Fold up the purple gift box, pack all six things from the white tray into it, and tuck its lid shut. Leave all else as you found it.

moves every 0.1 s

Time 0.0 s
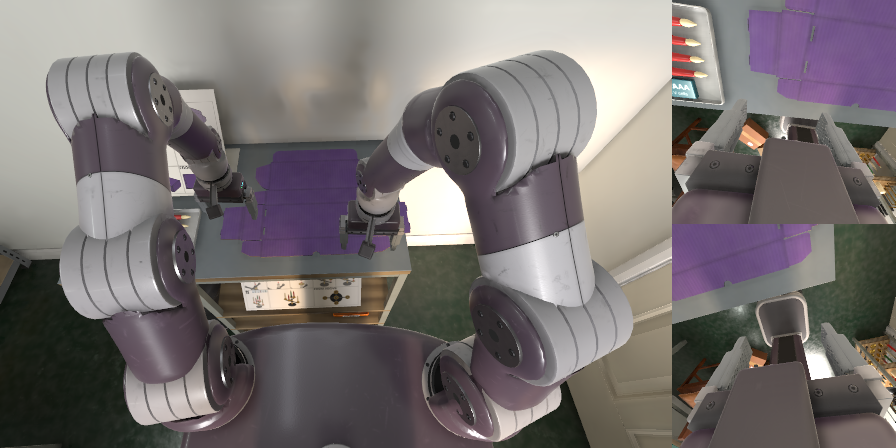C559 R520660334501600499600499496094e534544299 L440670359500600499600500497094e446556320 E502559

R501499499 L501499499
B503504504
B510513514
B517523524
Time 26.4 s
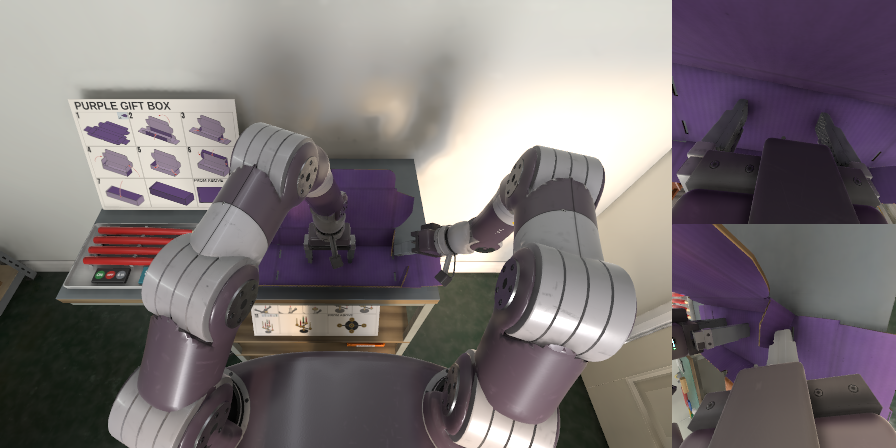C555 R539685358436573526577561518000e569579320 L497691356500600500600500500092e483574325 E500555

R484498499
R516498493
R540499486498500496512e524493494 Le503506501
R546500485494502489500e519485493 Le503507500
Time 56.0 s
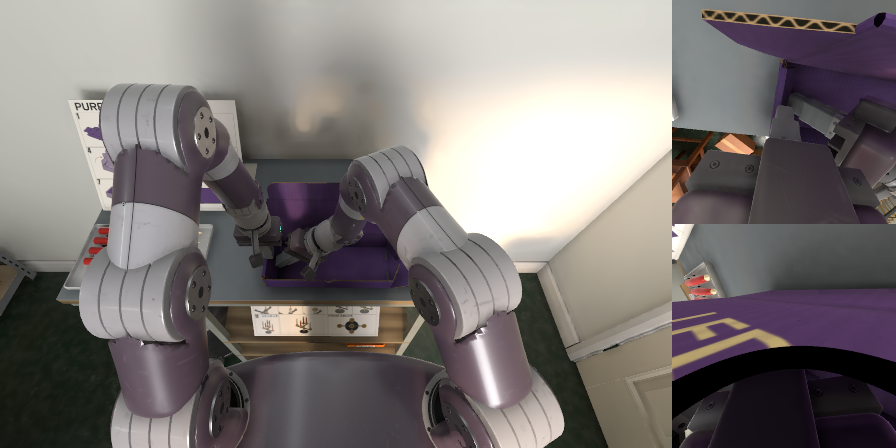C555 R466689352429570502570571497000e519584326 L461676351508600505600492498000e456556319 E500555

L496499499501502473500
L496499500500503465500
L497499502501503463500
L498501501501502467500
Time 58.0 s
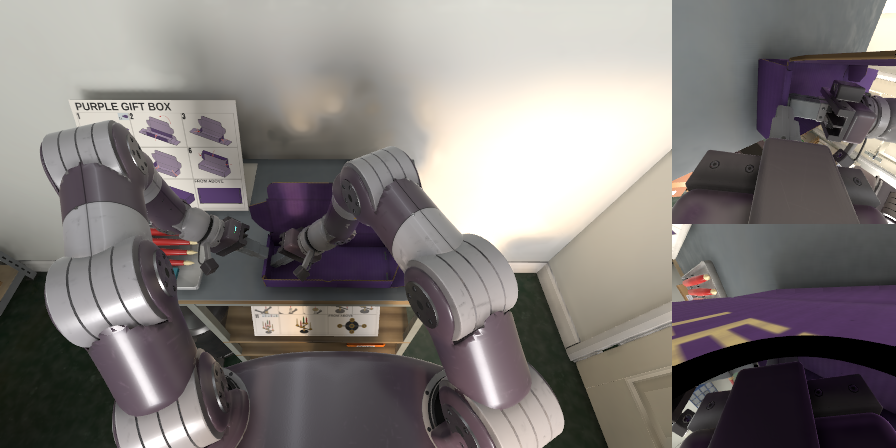C555 R463689352430572502572570497000e516584325 L459677352567574504574433494000e430572323 E500555

hold
R498497500 L505504498500499514500
L505504498500499528500
R500498500 L505505498500498533500
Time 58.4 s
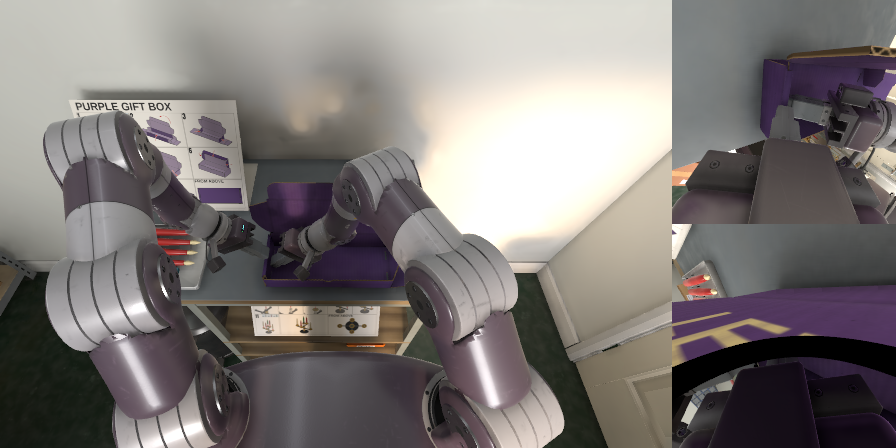C555 R463689352430572502571570497000e517584325 L459677352551586505586449495000e438565321 E500555

R499499500 L504505498500498532500
R499500500 L504505498500498526500
L504506498500498520500
L504506498500499517500
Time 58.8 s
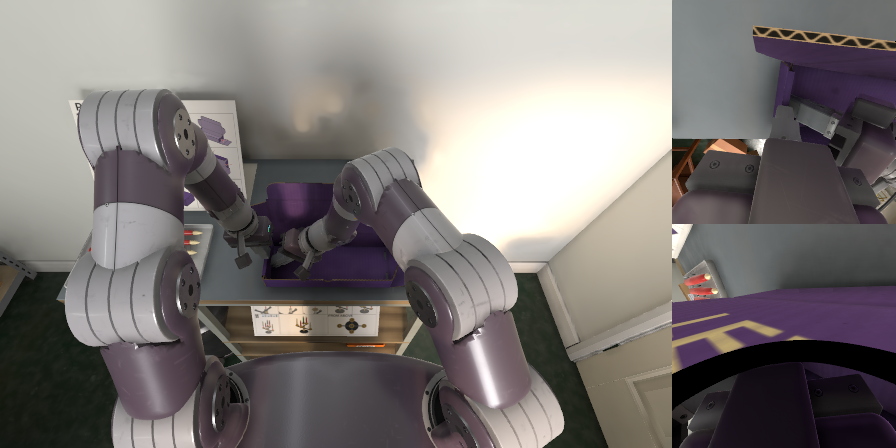C555 R463689352429571502571571497000e516585326 L459677352514599506599487498000e452558320 E500555

R500500500 L505506498500499515500
L505507498500499514500
L505507498500499515500
L505507498500499515500
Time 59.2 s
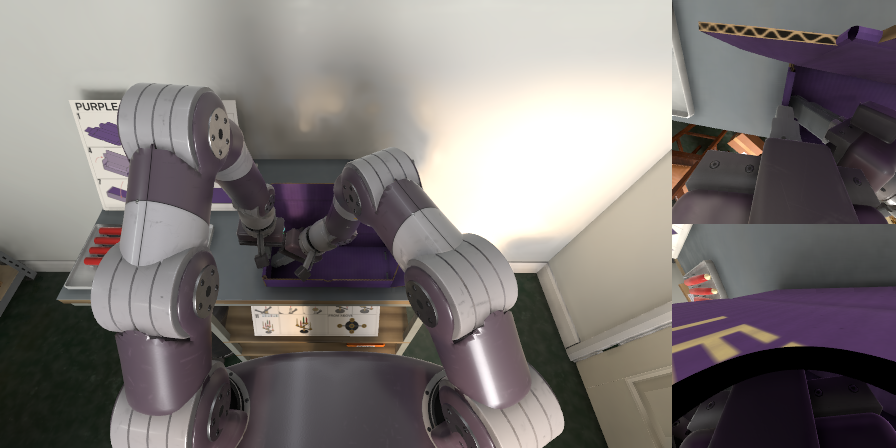C555 R463689353429571502571571497000e517585326 L459677352489599505599511498000e462557321 E500555

R501499500 L505508498500499509500
R502499500 L505510499
R501498500
hold
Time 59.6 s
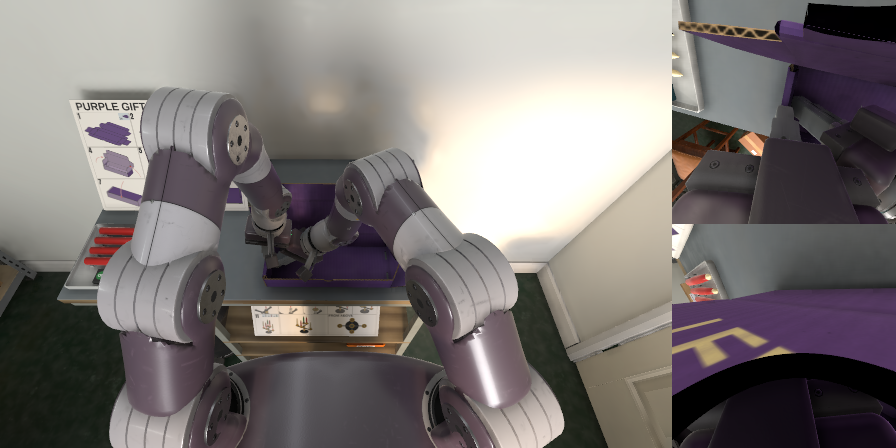C555 R463689353429570502570571498000e517585326 L460677352481598504598519499000e466559321 E500555

L504510499501500500500
hold
hold
hold
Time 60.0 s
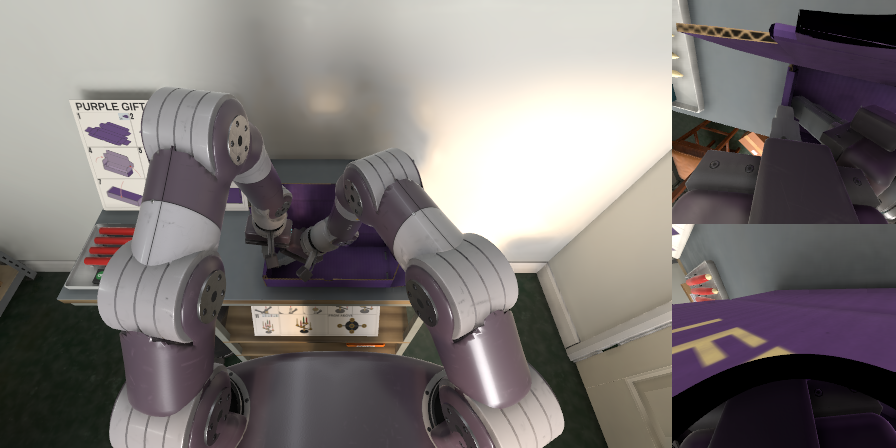C555 R463689353429570503570571498000e517585326 L460677352481598504598519498000e466559321 E500555

L504509499
hold
hold
hold
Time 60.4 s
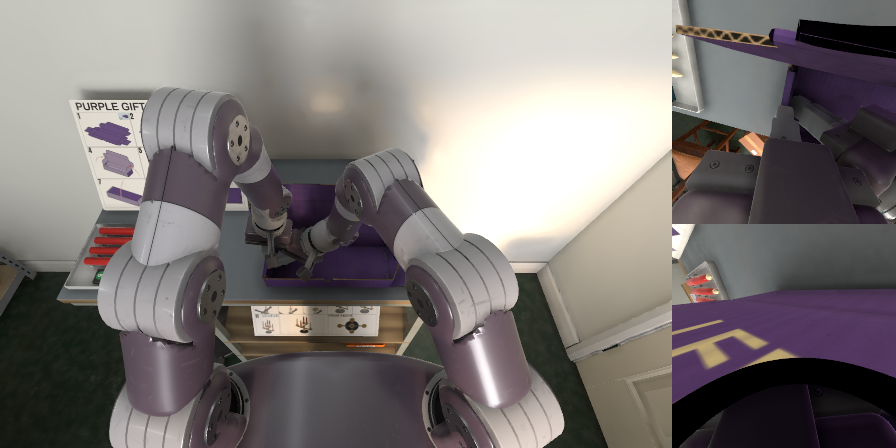C555 R463689353429570503570572498000e517585326 L460677352481598504598519498000e466559321 E500555

hold
hold
hold
hold
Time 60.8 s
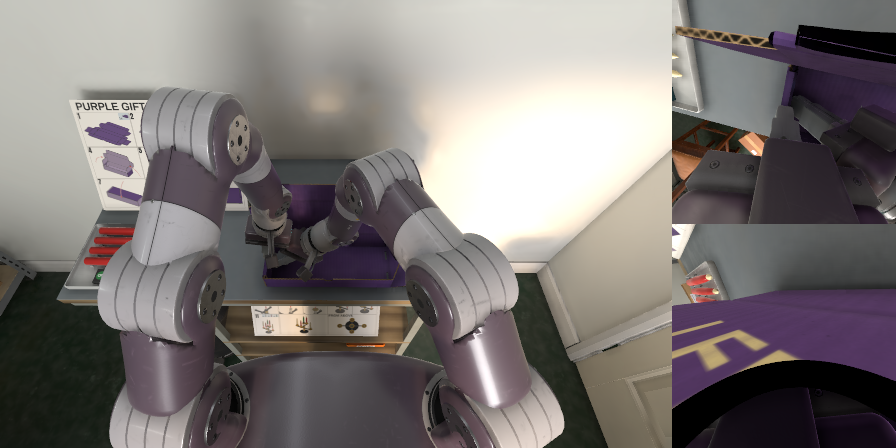C555 R463689353428570503570572498000e517585326 L460678352481598504598519498000e466559321 E500555

hold
hold
hold
hold
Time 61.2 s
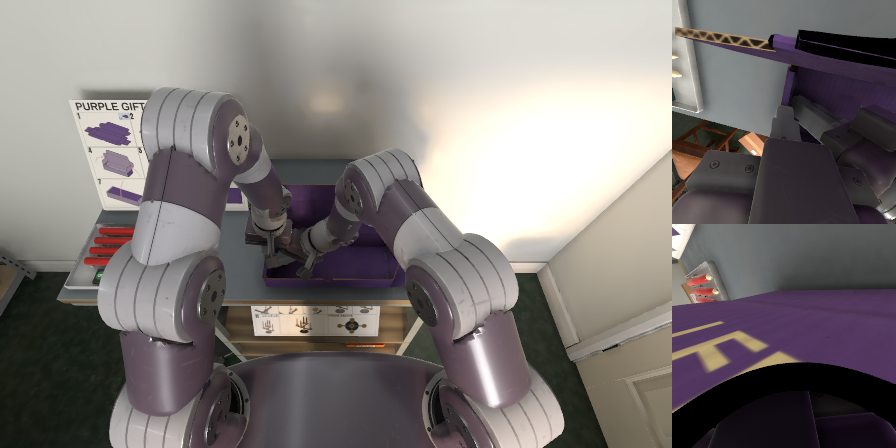C555 R463689353428570503570572498000e517585326 L460678352481598504598519499000e466559321 E500555

hold
hold
R513495499500499498500 L504509499
R525491499500499497500
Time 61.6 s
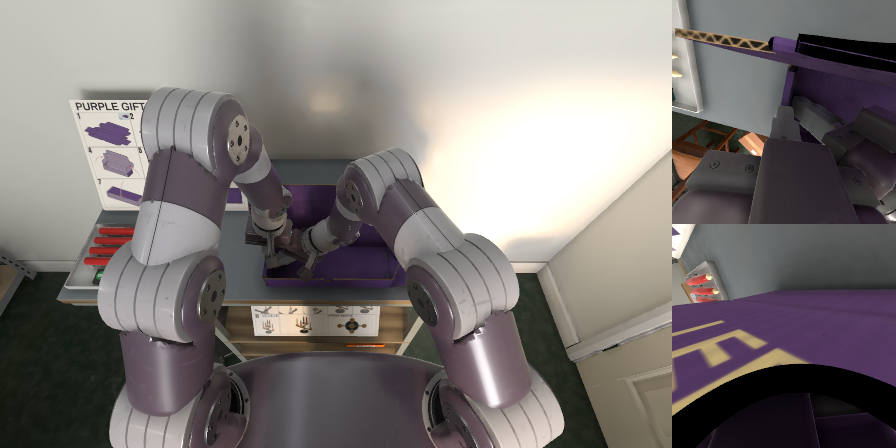C555 R465688353429570503570571499000e519585326 L460678352481598504598519499000e466559321 E500555

R531487499499499493500
R531486498499499489500
R531484499499500487500
R530483499499500486500
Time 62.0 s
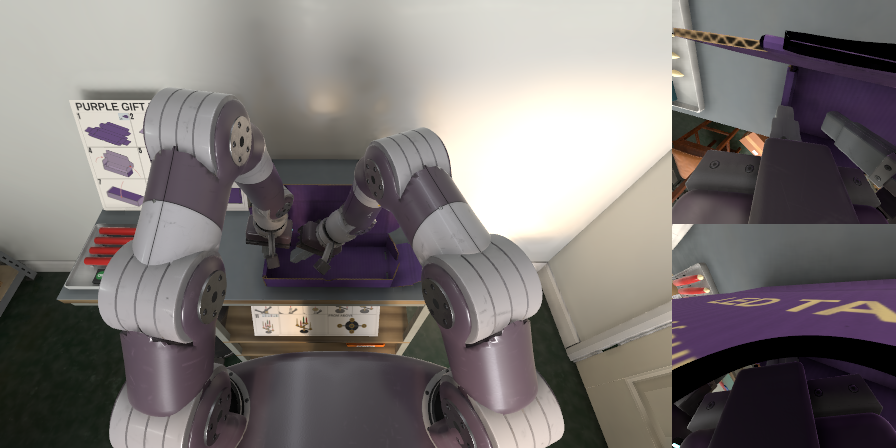C555 R477682353438579502579562499000e524574324 L460678352480598505598520499000e466559321 E500555

R531482499499500486500
R533483499499500486500 L504508499
R546486499500500486500 L504500499
R559488499501500486500 L507492499
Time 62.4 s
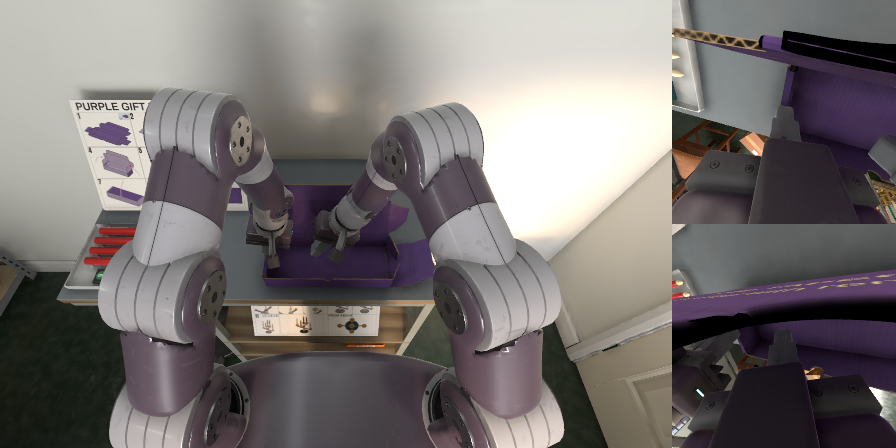C555 R493675352455589502589545499000e530562320 L460677352480598504598520499000e466559321 E500555

R566488498501500487500 L523485499501500497500
R567489497501500487500 L540483498500500495500
R567490497501501489500 L551492498499500493500
R565492497501500493500 L553504499498500492500
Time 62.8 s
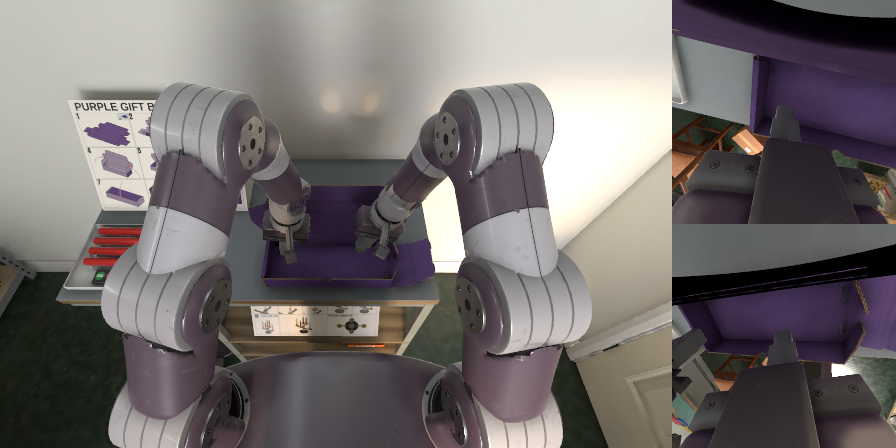C555 R520670352470595504595530499000e541554316 L473673351486599504599514499000e471556317 E500555

R562494498501500497500 L549518499498500492500
R560496498501500501500 L542530499498501492500
R558499498501500503500 L531538499498501493500
R557502498501500504500 L521539498499500494500
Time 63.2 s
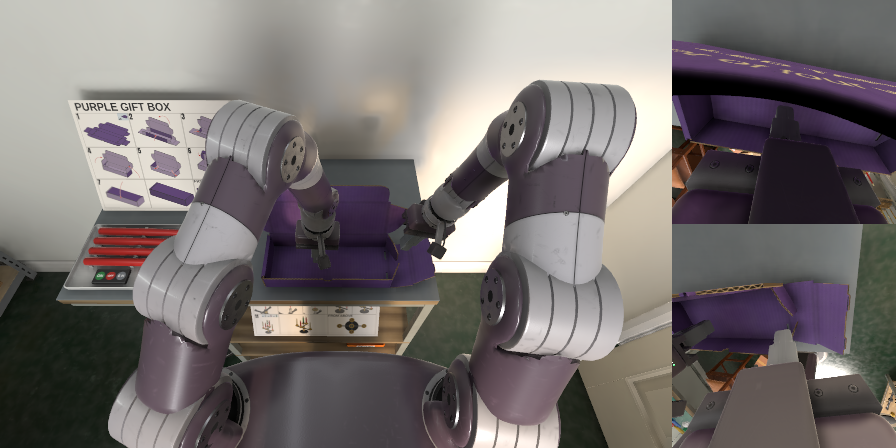C555 R545667351468595506595532500000e557553313 L491684351495600500600505498000e480565322 E500555

R556509498501499505500 L510530498
R552519498502499506500 L503518499
R537534498503499510500 L501508499
R521545498504499513500
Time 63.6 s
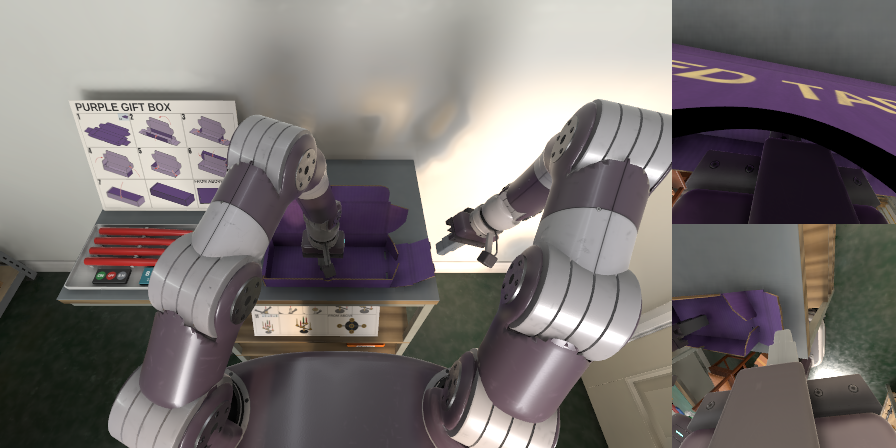C555 R565675351457590508590543502000e575563317 L493692351498600500600502498000e482571325 E500555

R510533499503500509500
hold
R499501499
hold
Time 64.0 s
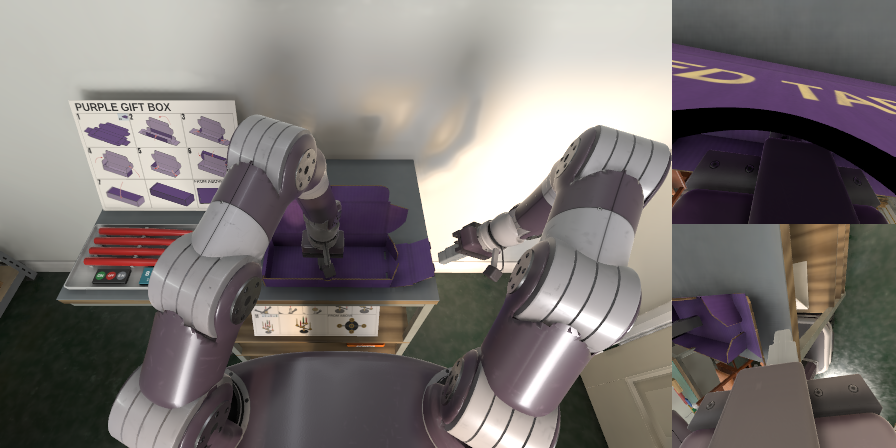C555 R568684351450586510587550504000e581571320 L493691351498600500600502498000e482571325 E500555

hold
hold
R487508499 L501507499500500501500
R472515498e488508513 L501507498e504506501
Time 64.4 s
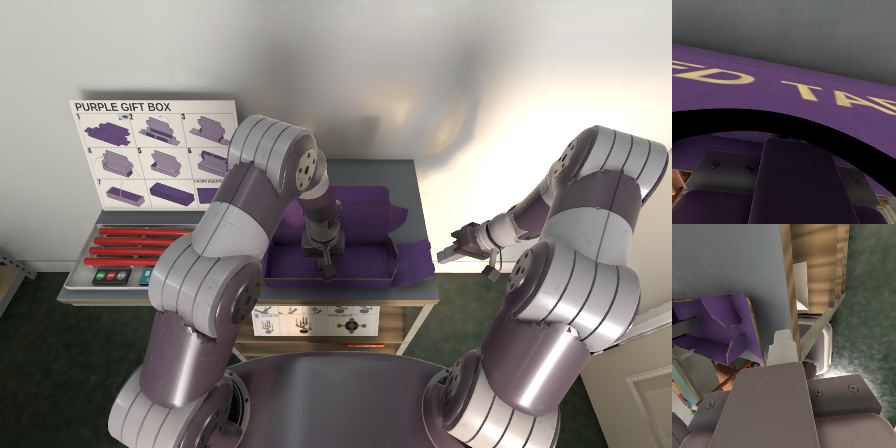C555 R565685351450586510587550504000e580572321 L493691351497600500600503498000e482572325 E500555

R464513499 Le504507501
R463504500 L501507498500500500500
R465492499
R468482499
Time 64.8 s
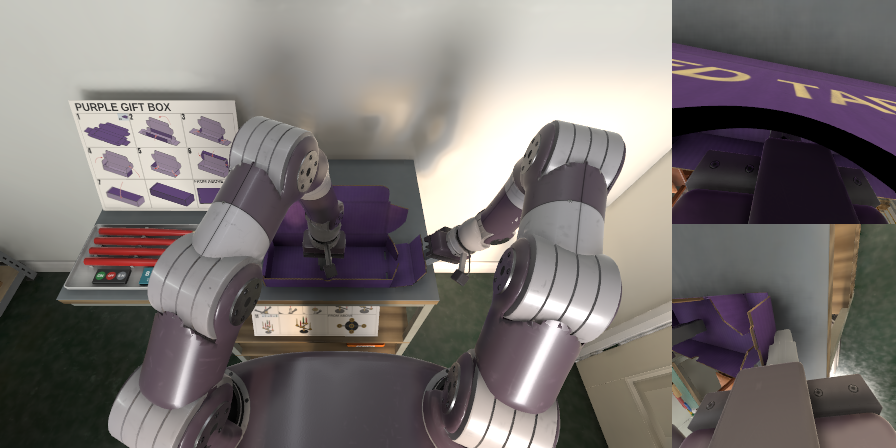C555 R552687351452587510587548503000e571572324 L493691351496600500600504499000e483572325 E500555

R465477499
R466474500500499502500
R471483500
R478493500
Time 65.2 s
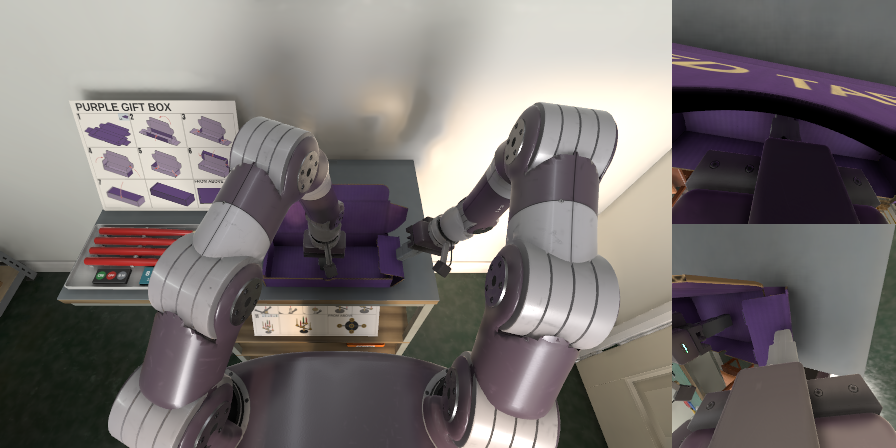C555 R540678351451587510587549504000e562564322 L494692352496600500600504498000e483572325 E500555

R486500500
R492505499
hold
hold
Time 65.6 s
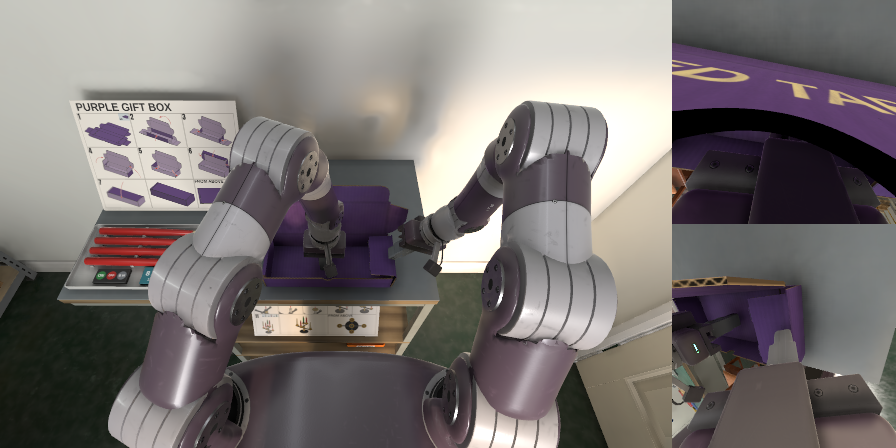C555 R536678351450586510587550504000e560563322 L494692352496600500600504498000e483572325 E500555

hold
R497507500 L500490498
R495507500 L502472498500500498500
R495508500 L512457500500500489500
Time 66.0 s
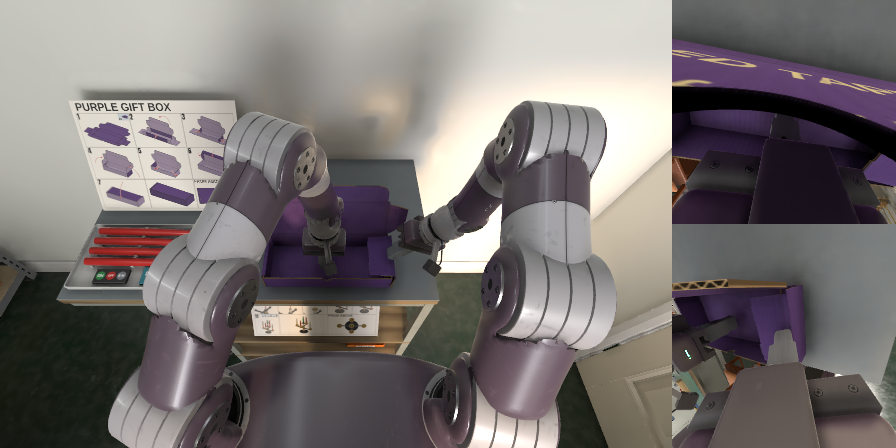C555 R535677351450586510586550504000e559563322 L494686351497600500600503498000e482567323 E500555

R495509500 L525455500499500480500
R496509500 L541466501499500473500
L553479501499500469500
L557494501500501468500
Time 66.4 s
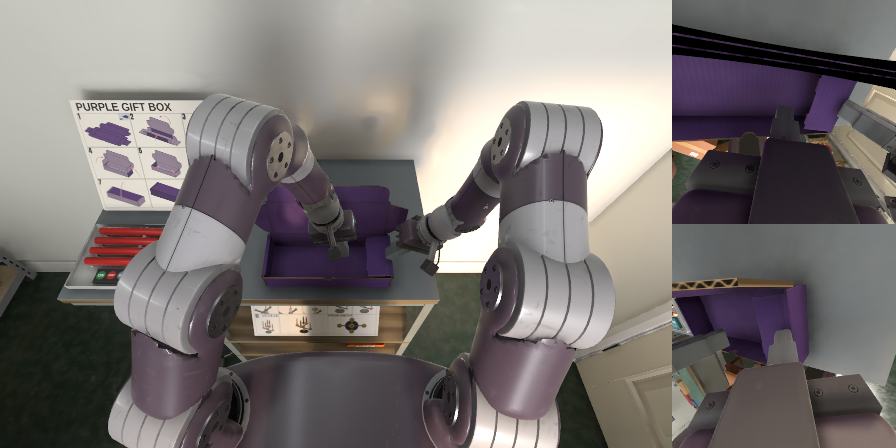C555 R534677352450586510586550504000e559563322 L510672350532595499595468499000e477560318 E500555

L553507502500501470500
L535521502500500476500
L516531501500499482500
L509532501501499486500
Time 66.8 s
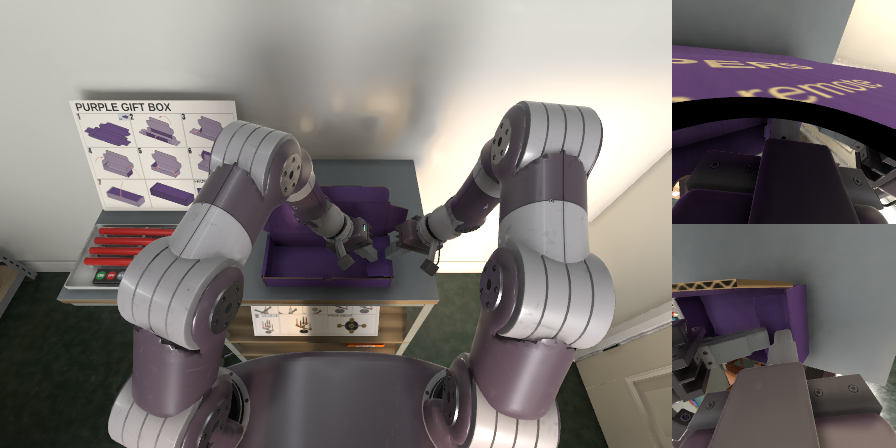C555 R534678351449586510586550504000e559563322 L525680351562578498578438499000e477574324 E500555

L511527500501500488500e502536515
L508516500500500492500e502523510
L503507500e501510504
Le501502500
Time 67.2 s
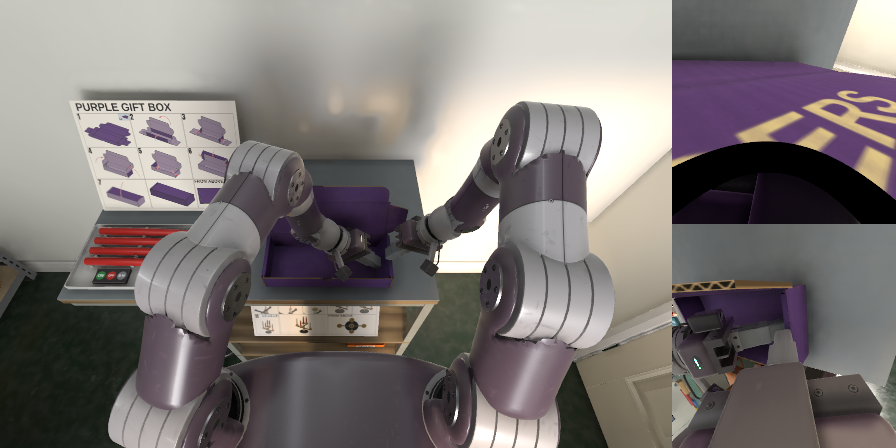C555 R534678351450586510586550504000e559564322 L528687351571570499570429499000e478583328 E500555

hold
hold
L503501499
R499507500 L506501499
R500502500499500502500 L506501499
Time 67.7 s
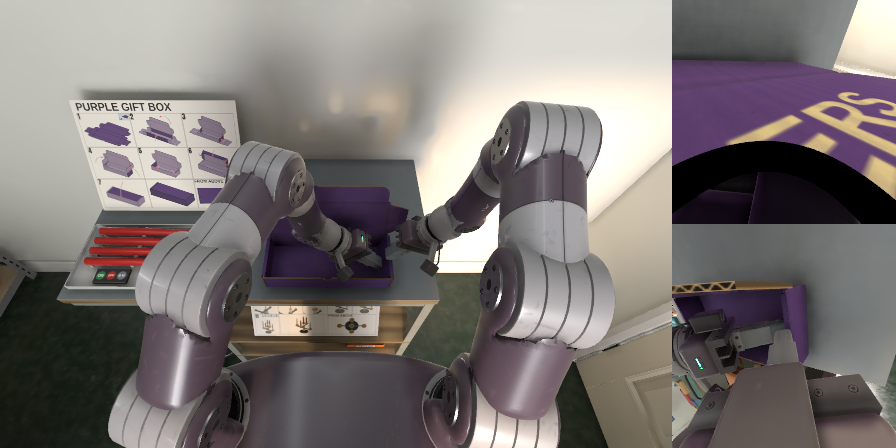C555 R534678351450586510587550504000e559563322 L529688351571571499571429499000e479583328 E500555

R502498500498499506500
R505499500499499512500
R507502500499499517500 L504500499
R504506500499499513500 L506500499
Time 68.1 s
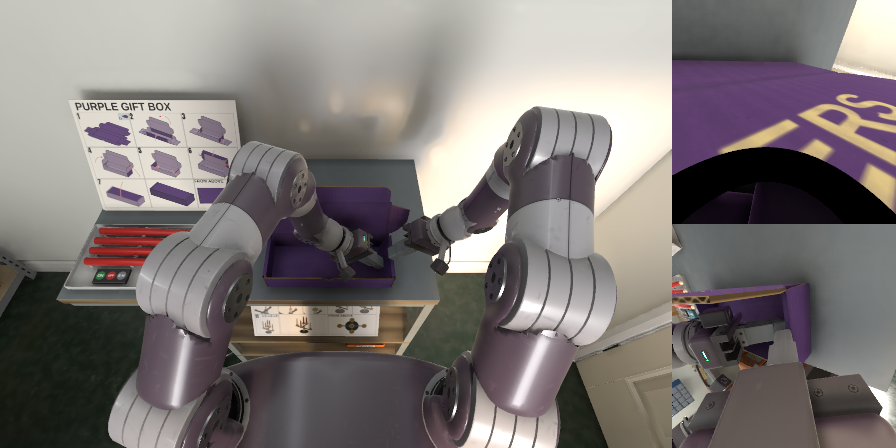C555 R536677351436577506577563503000e566568323 L530687350571570499570429499000e479583327 E500555

R499508500 L508499499
R496509500 L511498499
L515496499
L516496499
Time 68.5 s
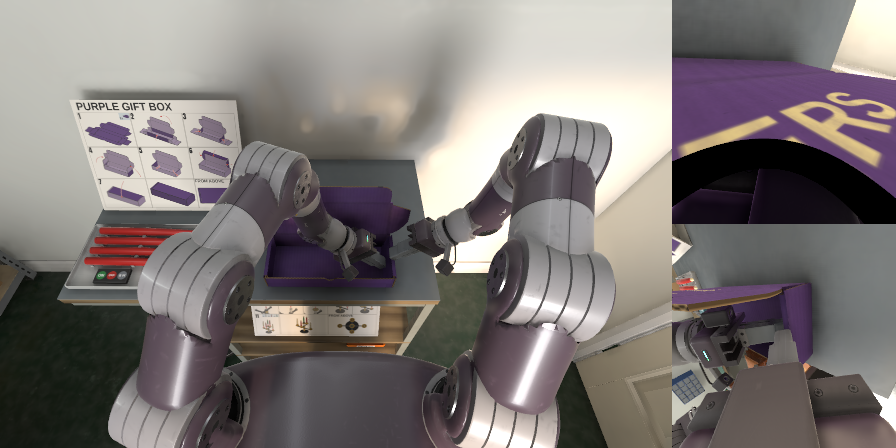C555 R536677351433574505574567504000e568570325 L532687351570571499571430499000e481583327 E500555

L513498499
hold
hold
hold
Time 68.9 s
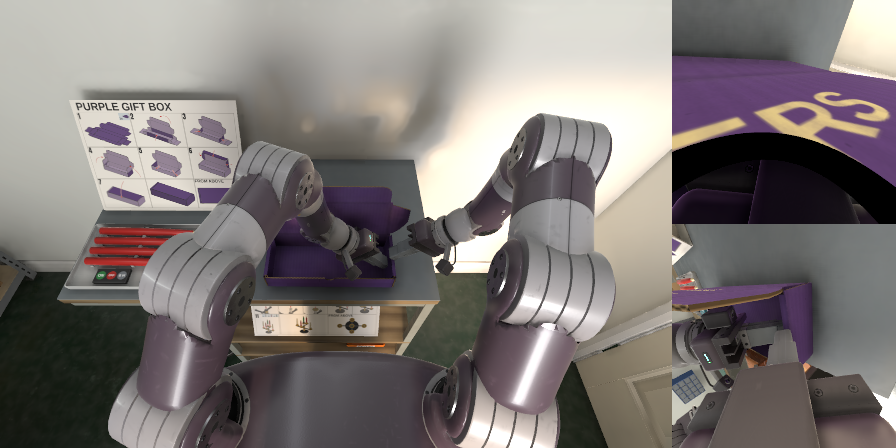C555 R536677351433574505574567503000e568570325 L533687351570572499572430500000e482583327 E500555

hold
hold
hold
hold
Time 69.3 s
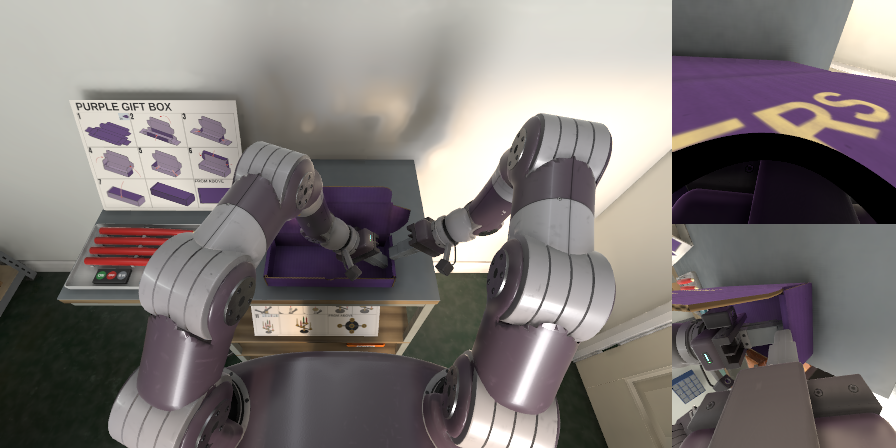C555 R536677351433574505574567503000e568570325 L533687351570571499571430500000e482583327 E500555

hold
hold
R497508499501502486500 L505500500
R496508499500503472500 L504500499
